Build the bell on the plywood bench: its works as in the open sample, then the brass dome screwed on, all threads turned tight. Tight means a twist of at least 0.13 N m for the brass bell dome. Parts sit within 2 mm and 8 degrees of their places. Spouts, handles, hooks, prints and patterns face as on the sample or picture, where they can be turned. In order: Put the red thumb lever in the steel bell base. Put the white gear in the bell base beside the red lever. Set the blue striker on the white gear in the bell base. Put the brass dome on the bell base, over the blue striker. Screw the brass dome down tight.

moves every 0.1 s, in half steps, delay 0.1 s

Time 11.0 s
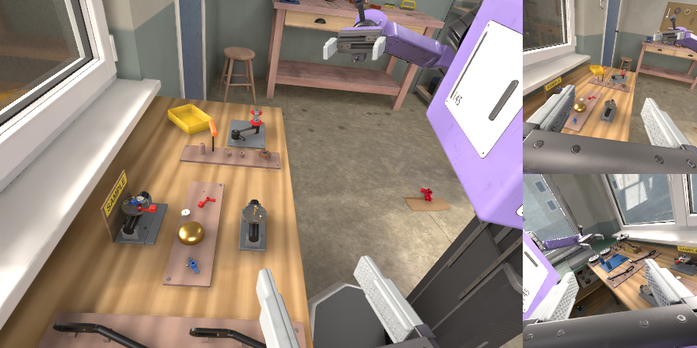C540 R549547412456507411413522545094e656561466 L517565290476510596597505524094e609535224

hold
B500500506
B500500521
L501500498 B500500540
R499500497 B500500554
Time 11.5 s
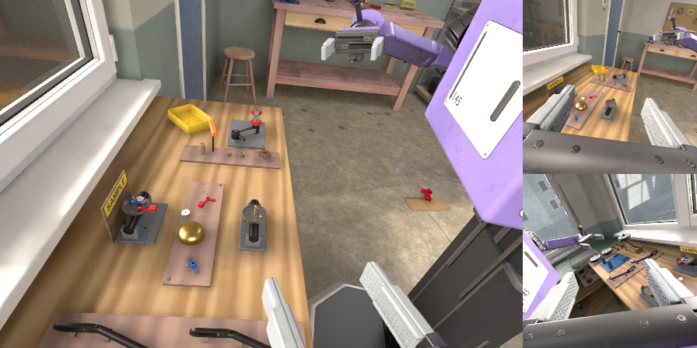C540 R547547410459507409412522542094e653561467 L519565287473510596596505527094e612535224

B500500557
L501500498 B500500551
B500500536
B500500517
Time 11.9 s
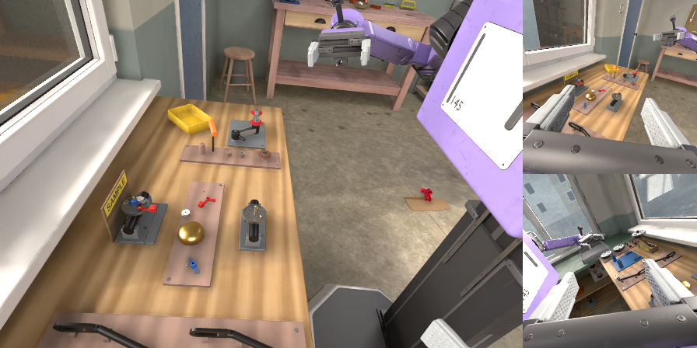C540 R539547398473507404406522528094e635561471 L530565272458510590591505542094e631535225

R501500503 L498500503
hold
hold
hold
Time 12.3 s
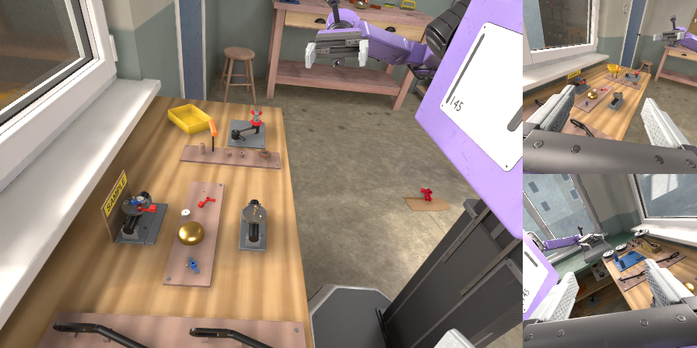C540 R538547397475507403406522526094e631561471 L531565271457510590590505543094e635535225

hold
R485522494509504496500
R469546490519510490500
R452570484531514485500
R444580482536518481500
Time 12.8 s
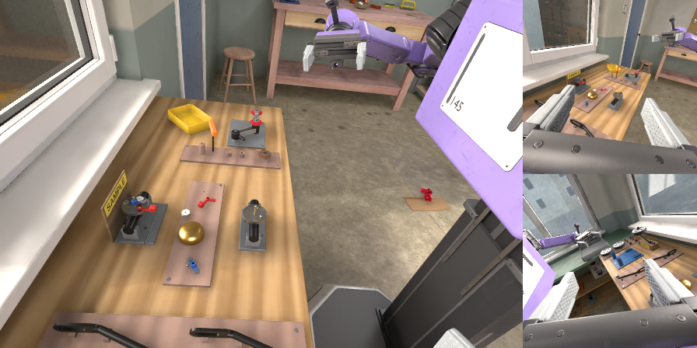C540 R536550396473512404407523529094e630559473 L531565271457510590590505543094e635535225

R442584481539520480500
R444586482540524479500
R445586483540524479500
R447584484539526480500
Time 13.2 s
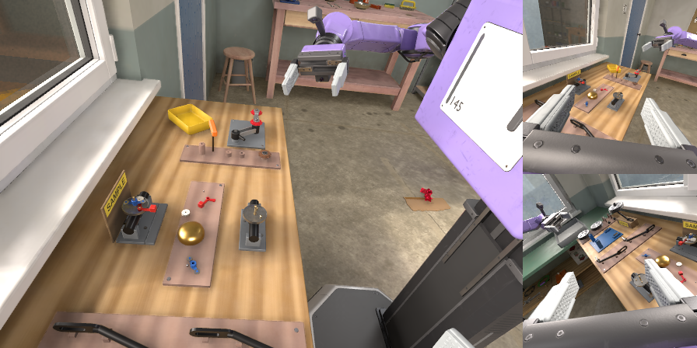C540 R527564393466535413414525544094e620549480 L531565271457510590590505543094e635535225

R449580485538528482500
R453576485538528482500
R456572484537530484500
R459568484534532485500
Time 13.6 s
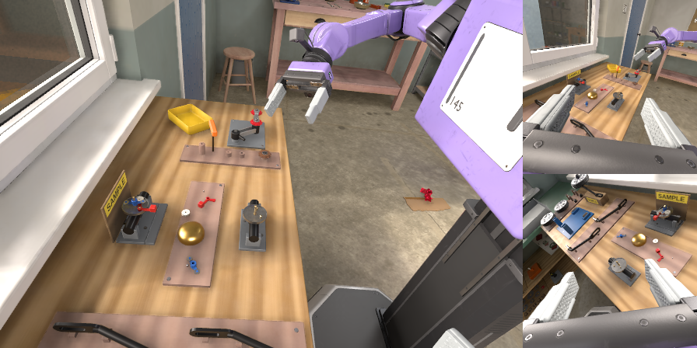C540 R518578390459557429425523562094e603536485 L531565271457510590590505543094e635535225

R461564483533534486500
R465560480532536488500
R470554476533538491500
R473548471531540494500e366466436
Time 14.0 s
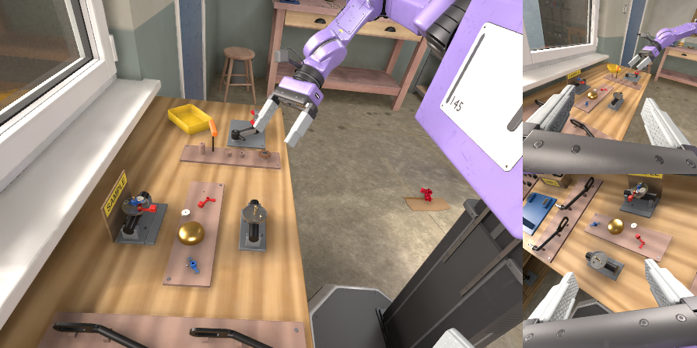C540 R511589387454573450440515578094e581524481 L531565271457510590590505543094e635535225

R477540464526542499500
R481534457522544501500
R483528445517546507500
R486522435510546510500
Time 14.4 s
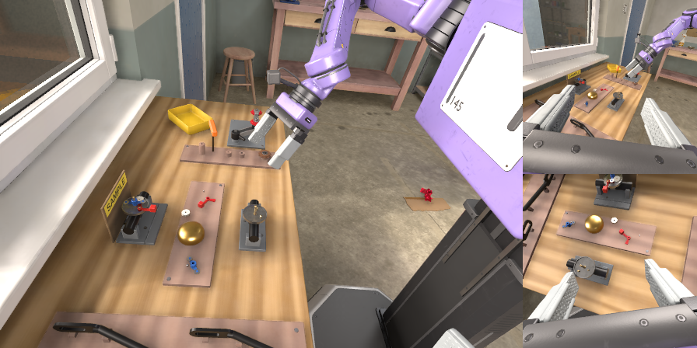C540 R507597382447581475461502592094e558519469 L531565271457510590590505543094e635535225

R490518423504546514500
R494512416498544515500
R498510418496540516500
R499506428491532516500
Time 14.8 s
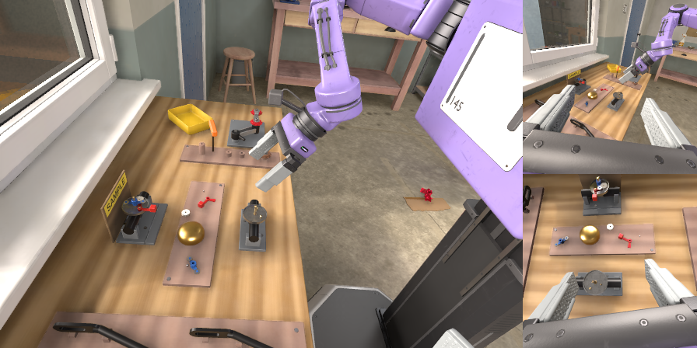C540 R505601370437578494487497599094e539519447 L531565271457510590590505543094e635535225

R500504454
R501500478
R500498496499502502500
hold
